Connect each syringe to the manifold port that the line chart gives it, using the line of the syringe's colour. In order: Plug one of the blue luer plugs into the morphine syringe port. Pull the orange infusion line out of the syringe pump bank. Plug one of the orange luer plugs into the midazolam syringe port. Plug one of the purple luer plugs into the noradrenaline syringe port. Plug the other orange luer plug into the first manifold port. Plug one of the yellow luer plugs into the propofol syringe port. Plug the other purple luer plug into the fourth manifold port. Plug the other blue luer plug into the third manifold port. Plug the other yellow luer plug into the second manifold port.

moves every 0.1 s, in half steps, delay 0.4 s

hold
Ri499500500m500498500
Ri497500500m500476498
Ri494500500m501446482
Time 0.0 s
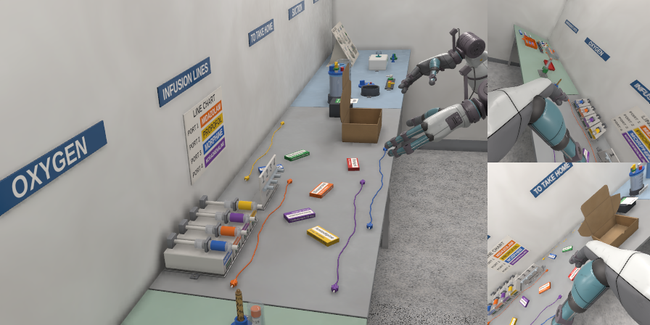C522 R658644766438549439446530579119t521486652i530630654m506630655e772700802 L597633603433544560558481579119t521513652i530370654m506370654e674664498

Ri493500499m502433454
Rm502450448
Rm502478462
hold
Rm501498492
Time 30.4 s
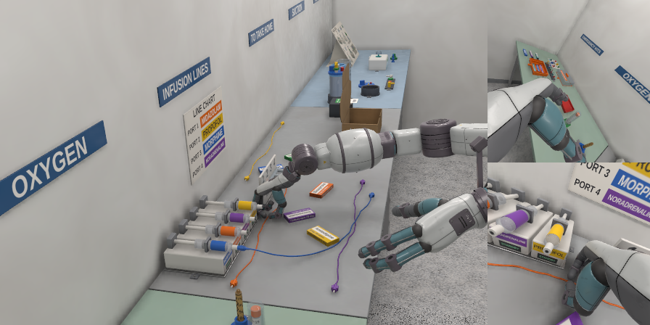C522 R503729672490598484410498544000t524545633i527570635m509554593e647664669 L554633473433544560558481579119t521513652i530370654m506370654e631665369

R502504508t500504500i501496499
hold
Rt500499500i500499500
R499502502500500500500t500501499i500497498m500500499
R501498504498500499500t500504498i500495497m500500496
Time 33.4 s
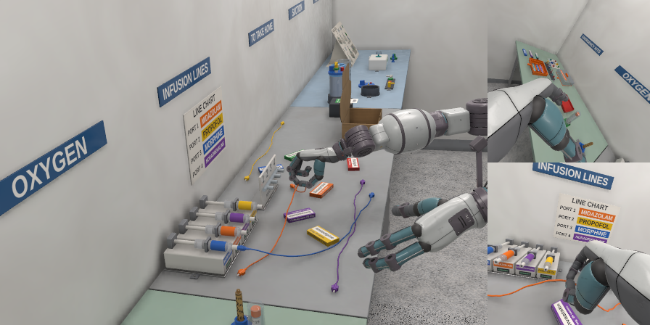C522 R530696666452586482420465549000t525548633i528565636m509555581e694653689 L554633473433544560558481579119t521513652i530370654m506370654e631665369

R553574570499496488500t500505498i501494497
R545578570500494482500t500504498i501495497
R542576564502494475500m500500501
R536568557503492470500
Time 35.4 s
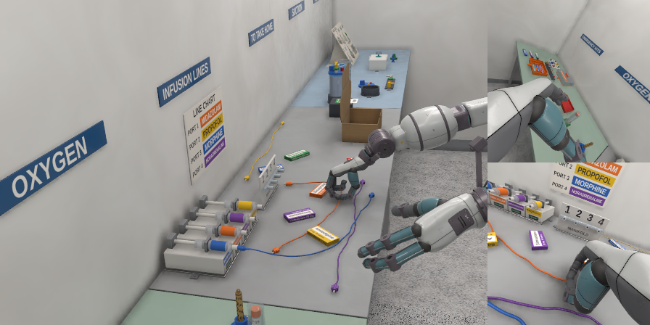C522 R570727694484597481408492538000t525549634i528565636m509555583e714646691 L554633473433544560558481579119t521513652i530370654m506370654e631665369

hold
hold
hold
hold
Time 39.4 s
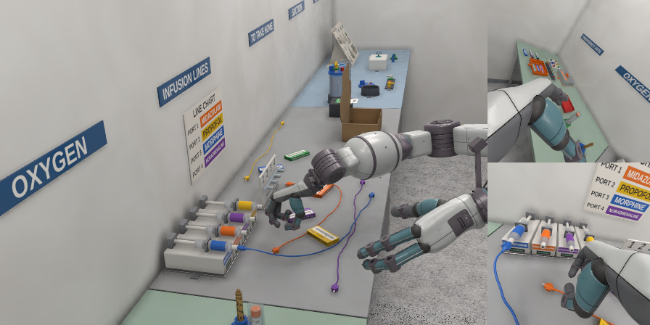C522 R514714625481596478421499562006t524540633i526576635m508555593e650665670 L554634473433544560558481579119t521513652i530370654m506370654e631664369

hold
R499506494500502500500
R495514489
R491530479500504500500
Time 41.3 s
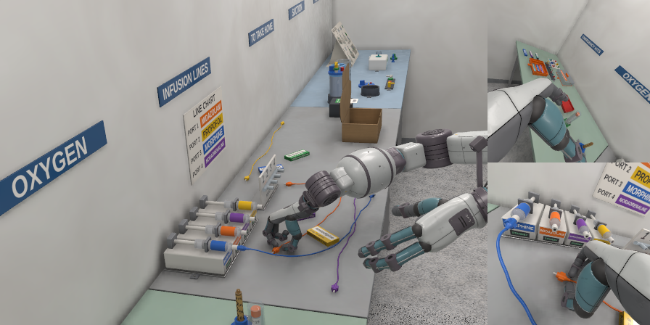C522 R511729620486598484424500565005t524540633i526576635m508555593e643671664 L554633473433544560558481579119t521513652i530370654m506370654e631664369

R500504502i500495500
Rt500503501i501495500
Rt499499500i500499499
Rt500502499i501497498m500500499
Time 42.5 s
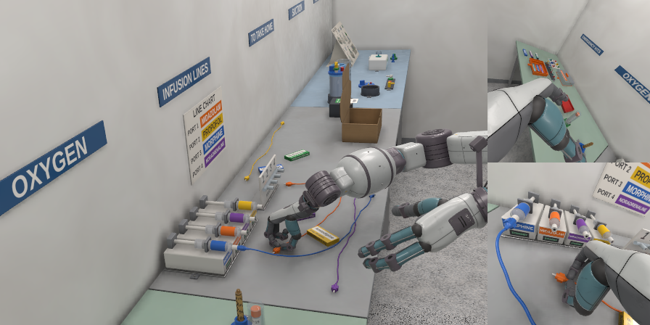C522 R511729620486598484424500565000t525546633i528567635m509555588e644671664 L554633473433544560558481579119t521513652i530370654m506370654e631664369

R500466502495504503500i500497498m500500499
R502462501486510509500
R505460503477516516500i500498499m500500499
R505456503472522521500t500502499
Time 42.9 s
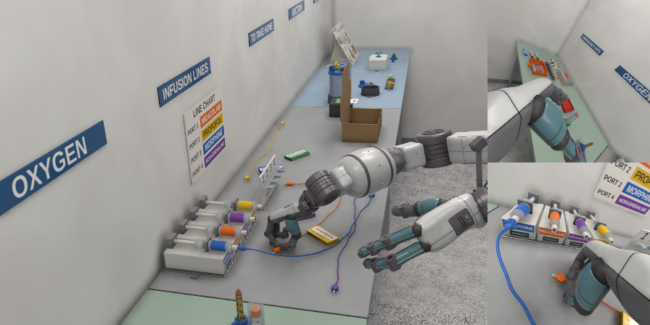C522 R511728620486598484424500565000t525546633i528566635m509555585e644670665 L554633473433544560558481579119t521513652i530370654m506370654e631664369

R505450505468528520500
R505444503467532516500
R504438501470534511500
R504432499471536507500
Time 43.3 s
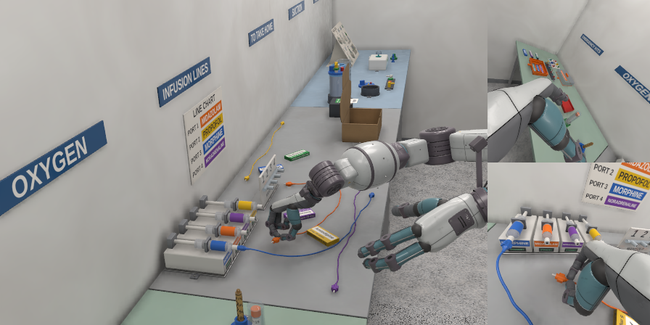C522 R511719620476594474430502572000t524546633i528567636m509555584e647669667 L554633473433544560558481579119t521513652i530370654m506370654e631664369

R502426500471538500500t500503499i500496498m500500499
R500422500472538494500i501496498
R499420496473536488500
R497418488473536482500
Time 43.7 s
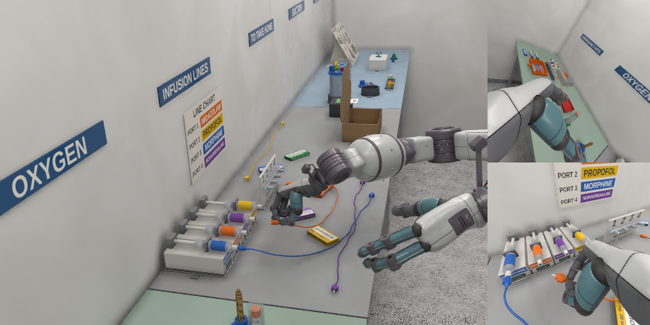C522 R512706620458582462449513585000t524546633i528567636m509555584e652670670 L554633473433544560558481579119t521513652i530370654m506370654e631664369

R496450474475534479500
R497506460476532475500m500500501
R496554456475530471500
R493572461472526469500
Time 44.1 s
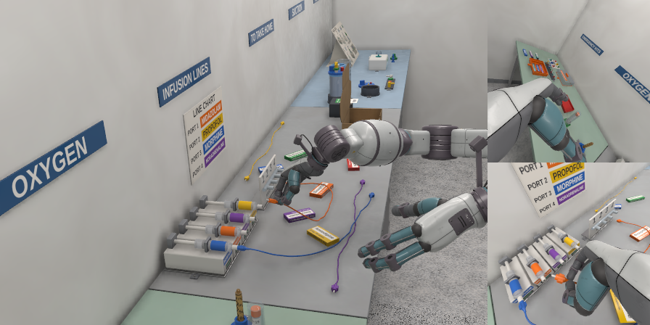C522 R512688620450575458476535591000t524546633i528566635m509555583e648667669 L554633473433544560558481579119t521513652i530370654m506370654e631664369

R491576469472522467500
R486572475472520467500
R474562484475514471500
R460548497478510476500
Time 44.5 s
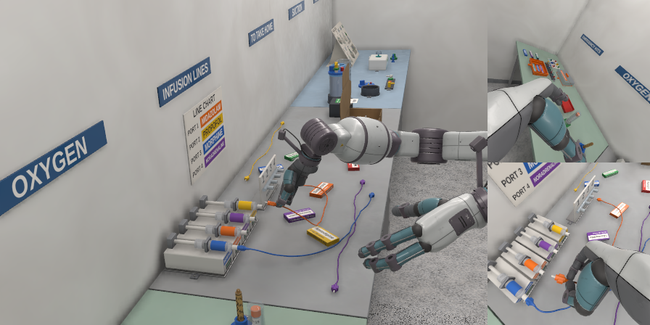C522 R511691611453576454506554584000t524546633i528566635m509555584e637667660 L554633473433544560558481579119t521513652i530370654m506370654e631664369

R456530506484506485500
R461518511494502493500
R474508510
R489502505
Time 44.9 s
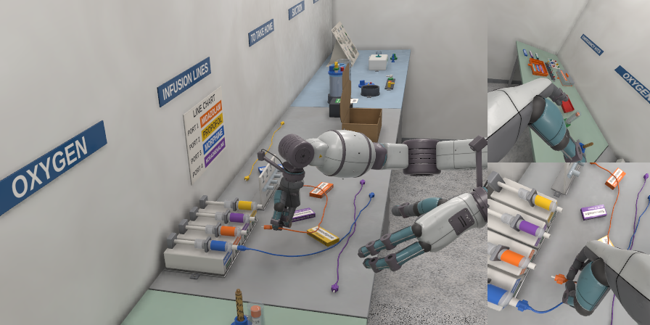C522 R507706607464575444530566569000t524546633i528566635m509555584e628672650 L554633473433544560558481579119t521513652i530370654m506370654e631664369

R498500500
Rm500500499
Ri500498499
R496502501500504498500
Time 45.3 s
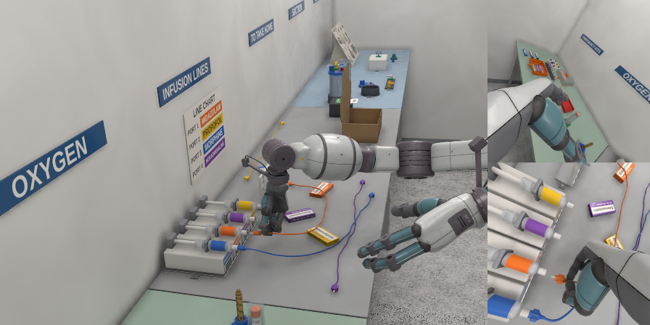C522 R500709608467574441535568565000t524546633i528566635m509555584e620670642 L554633473433544560558481579119t521513652i530370654m506370654e631664369

R492502502499510496500m500500501
R490502502499510496500
R491502504
hold
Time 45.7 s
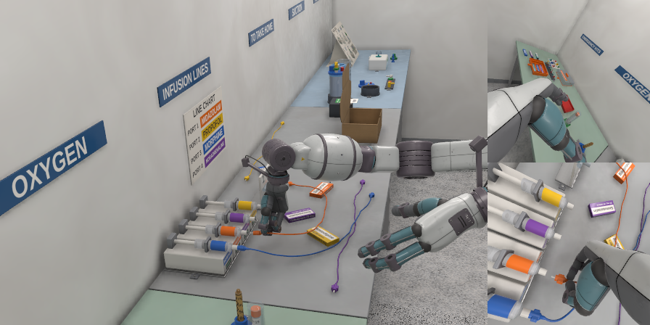C522 R500709608467574441535567565000t524546633i528566636m509555583e620670642 L554633473433544560558481579119t521513652i530370654m506370654e631664369

R498498500
hold
hold
hold
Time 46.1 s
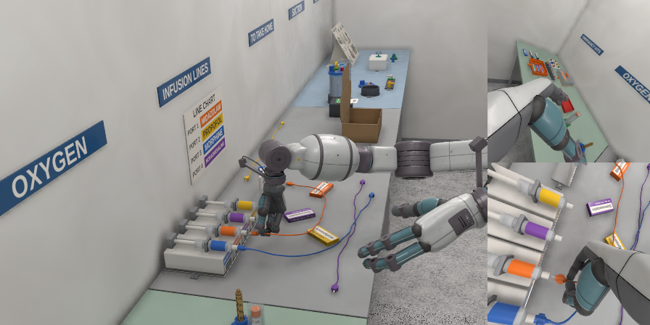C522 R498710609466574443540567563000t524546633i528567636m509555584e618669640 L554633473433544560558481579119t521513652i530370654m506370654e631664369

R498502499501500504500
R498504499501502506500
R496502499501502506500
R490500502
R489500505500500500500
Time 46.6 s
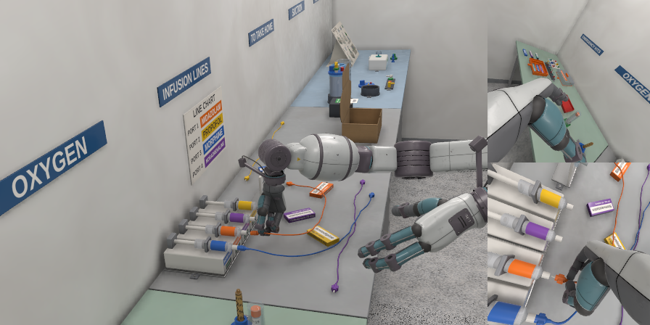C522 R498710609465574443539567563000t524546633i528567636m509555584e618669640 L554633473433544560558481579119t521513652i530370654m506370654e631664369

R489500505
hold
Ri501497498m500500499
Rt502503499i501496498
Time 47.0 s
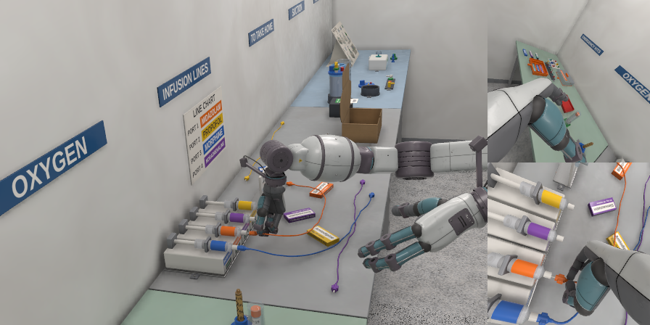C522 R497710609462573444537568563000t524546633i528567636m509555584e619670640 L554633473433544560558481579119t521513652i530370654m506370654e631664369

Rt502504499i501495498m500501497
R494500501t502505498i501495497m500501497
R491500504500498500500i501494497m500501497
R485500508t502506498m500500498
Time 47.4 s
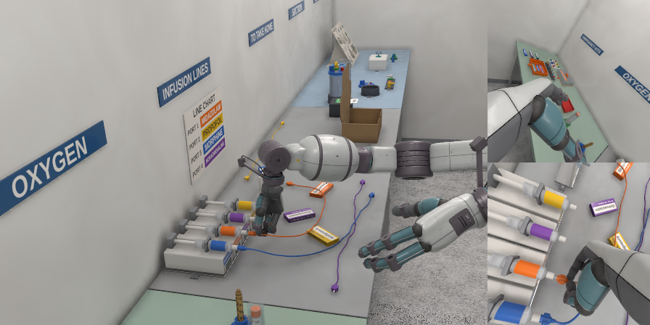C522 R496710609463573443538568563000t522546633i528567636m509555584e618669639 L554633473433544560558481579119t521513652i530370654m506370654e631664369

R483500508495498503500
R482500510489496505500m500500499
R482502512483498506500
R482502510479500509500
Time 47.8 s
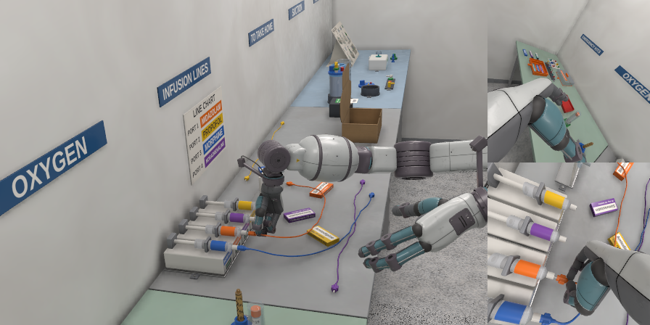C522 R495710609463573443538568563000t522547633i528567636m509556581e617669639 L554633473433544560558481579119t521513652i530370654m506370654e631664369

R480502511476500510500
R478502511475500508500
R481502506477500507500
R481502508481500508500
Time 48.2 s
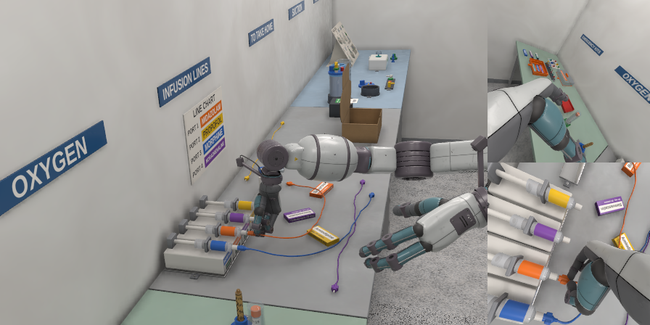C522 R494710610463568437535573559000t520548633i527568637m509556579e618670639 L555633473433544560558481579119t521513652i530370654m506370654e631664369

R485502506489500505500
R491500504
R498502500
R506502499
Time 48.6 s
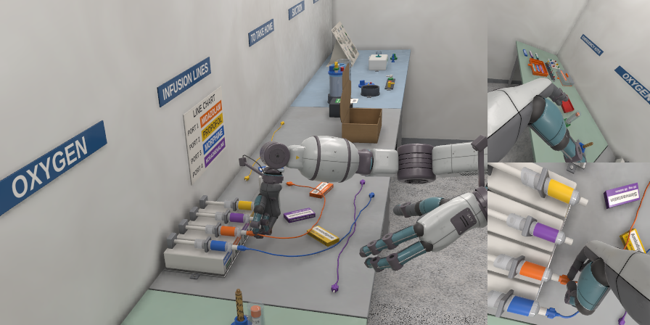C522 R493710610459554427531584545000t520547634i527569637m509556579e620673641 L555633473433544560558481579119t521513652i530370654m506370654e631664369

R510500498
R510498498
R508498498t502504497
Rt502505497i501495498
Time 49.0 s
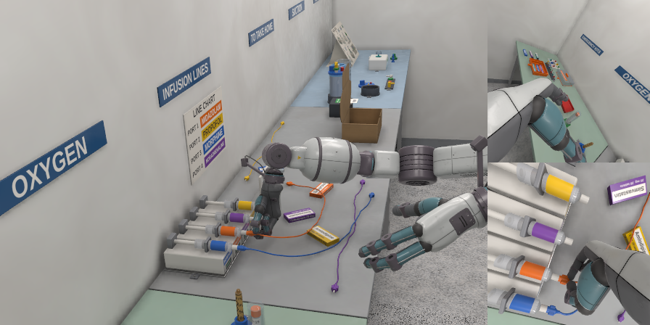C522 R493710610458550424529587541000t521547634i527569637m509556579e622675642 L554633473433544560558481579119t521513652i530370654m506370654e631664369

hold
hold
Rt501504497i501497498m500500501
Rt500500498i499503499m500499506
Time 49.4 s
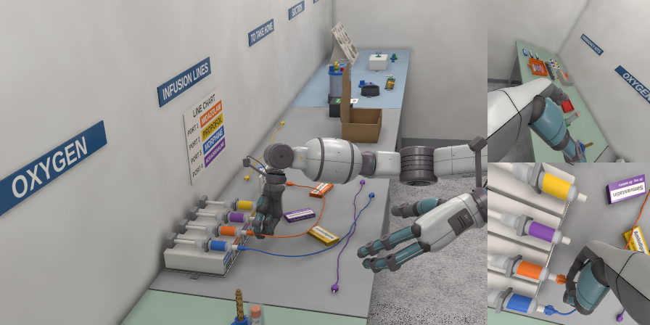C522 R494710610458550424529587541000t523547634i528566635m509556579e623676644 L554633473433544560558481579119t521513652i530370654m506370654e631664369

Rt500495499i498509500m500498510
Rt500494500i498511500m500500508
Rt500494501m500501505
Rm500500503
Rm500500503
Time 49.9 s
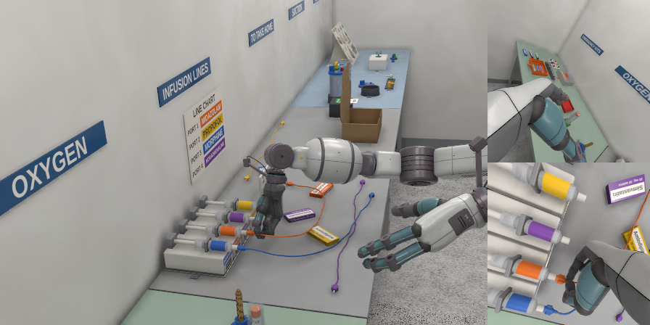C522 R495710610458550424529587541000t524546633i528566635m509555581e624676643 L554633473433544560558481579119t521513652i530370654m506370654e631664369

hold
Rm500500502
Rm500500502
R505496505
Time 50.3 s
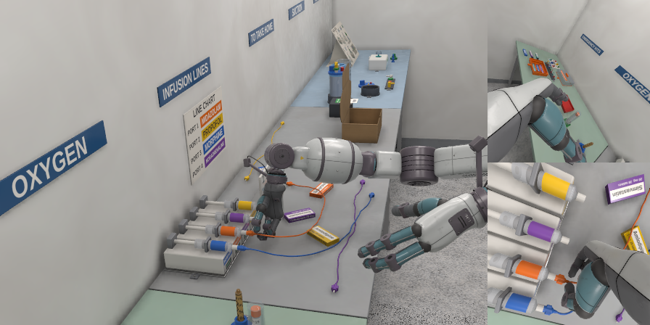C522 R495710610458550424529587541005t524540633i526577635m509555590e624676644 L554633473433544560558481579119t521513652i530370654m506370654e631664369

R515490513
R527482520502498501500
R537478526507496503500
R542478515517494504500
R546484495531488509500
R547490473540484515500
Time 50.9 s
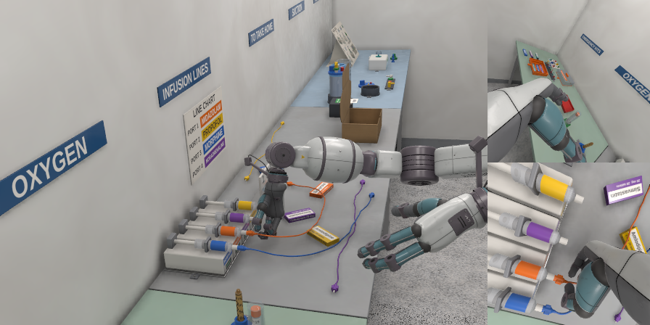C522 R496709611458550424529587541006t524539634i526577635m509555593e625676645 L554633473433544560558481579119t521513652i530370654m506370654e631664369

R544496459541482519500
R543500453538480524500
R544502453536476524500
R546504452533472525500
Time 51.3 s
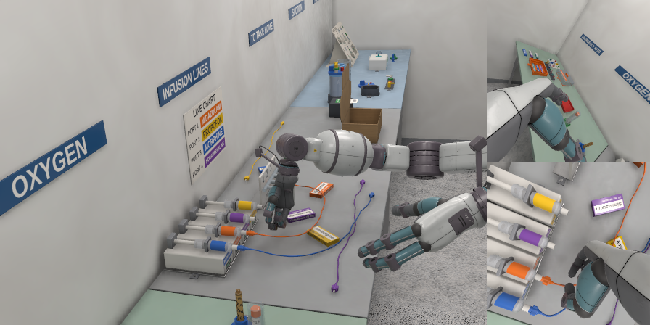C522 R505705614459558430523581554006t524539634i526577635m509555593e633675653 L554633473433544560558481579119t521513652i530370654m506370654e631664369

R546504450529470526500
R546504452526468525500
R546502452526466525500
R548504452526464523500
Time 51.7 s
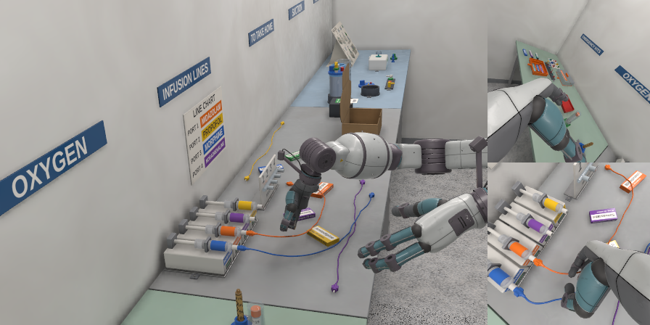C522 R514705606457570442503565576006t524539634i526577635m509555593e641676660 L554633473433544560558481579119t521513652i530370654m506370654e631664368

R546504452525462521500
R545504455525460519500
R544504453524460515500
R543504455523460511500
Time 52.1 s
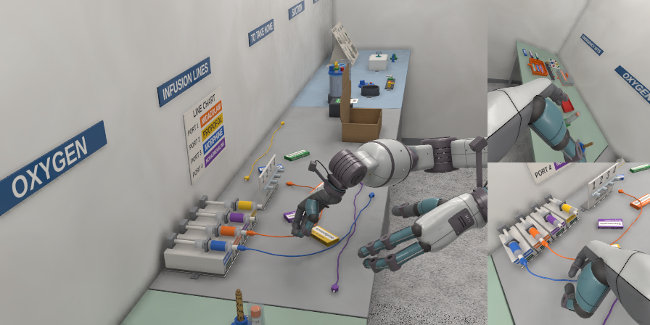C522 R525706595456574449470541586006t524539634i526577635m509555593e649677666 L554633473433544560558481579119t521513652i530370654m506370654e631664369

R539504456524458507500
R536504459527458502500
R534508461528460498500
R529516465529462491500
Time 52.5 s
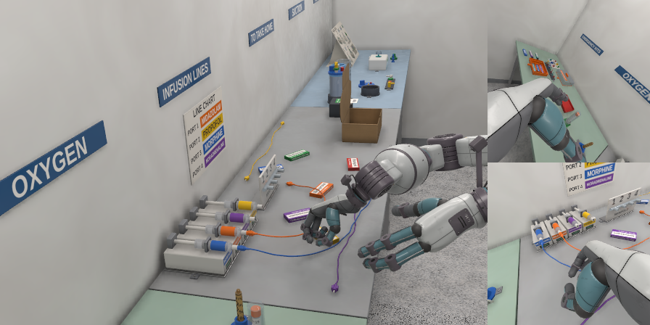C522 R534707586459577452444520580006t524539634i526577635m509555593e655676670 L554633473433544560558481579119t521513652i530370654m506370654e631664369

R521524468532464486500
R513528476532466486500
R505528487528472487500
R501526494520482489500
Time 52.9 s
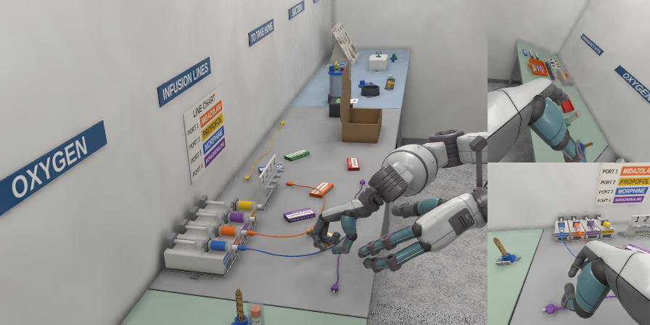C522 R544708576472587459419501559006t524539634i526577635m509555593e656674671 L554633473433544560558481579119t521513652i530370654m506370654e631664369

R499528496512490491500
R500522498507494494500
hold
hold
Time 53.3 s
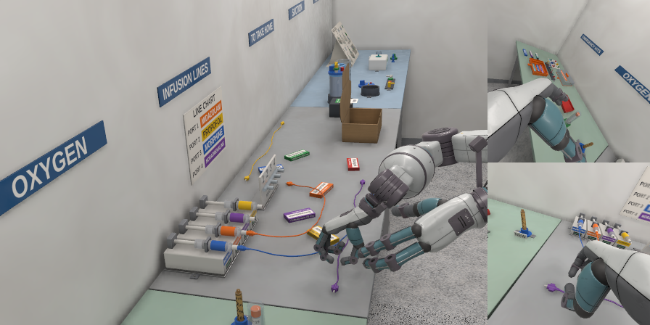C522 R548714571489596475407498536006t524539634i526577635m509555593e649671668 L554633473433544560558481579119t521513652i530370654m506370654e631664369

hold
hold
R497508497
R494518491499498502500
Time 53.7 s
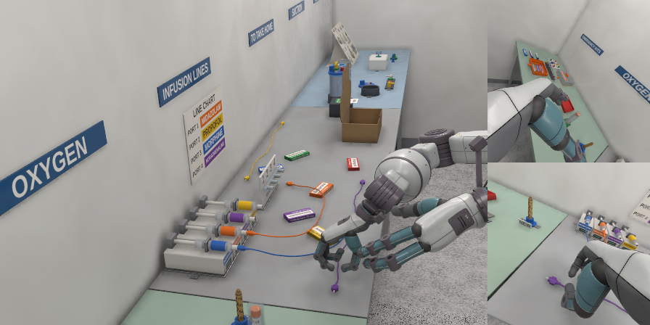C522 R548719571494598481405501531006t524539634i526577635m509555593e647671667 L554633473433544560558481579119t521513652i530370654m506370654e631664369

R491532486
R492542485499496502500
R495536489
R497522497
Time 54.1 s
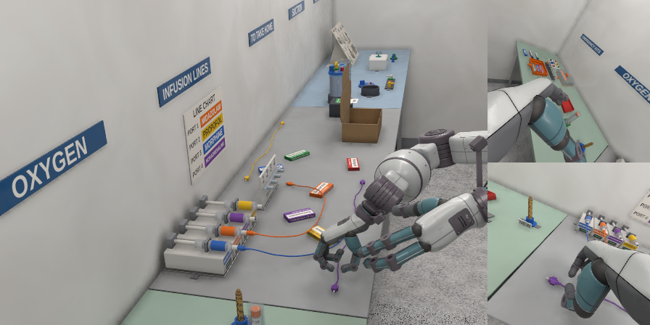C522 R548720570494598481405501531006t524539634i526577635m509555593e647672666 L554633473433544560558481579119t521513652i530370654m506370654e631664369

R500512500
R502510500
R500508500
R500506500
